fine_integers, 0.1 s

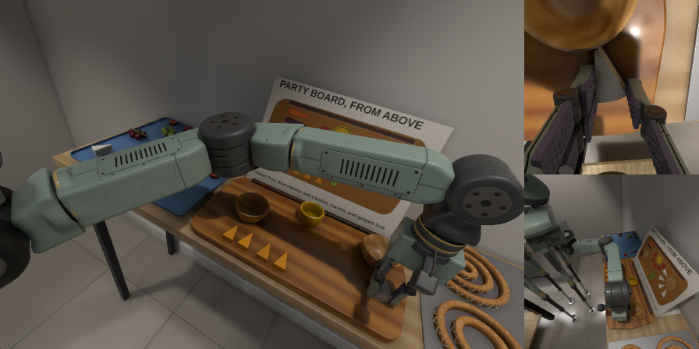R 344 -610 50, 0 0 -100, -43 -90 0, 27. Base. Camera 83 -346 435, 81 1 -58, 13 -98 16
34450,-61031,5015,-30630,6943,8,2747,0,0,0

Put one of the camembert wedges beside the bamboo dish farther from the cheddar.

34452,-61033,4932,-30627,6939,16,4247,2,1,1
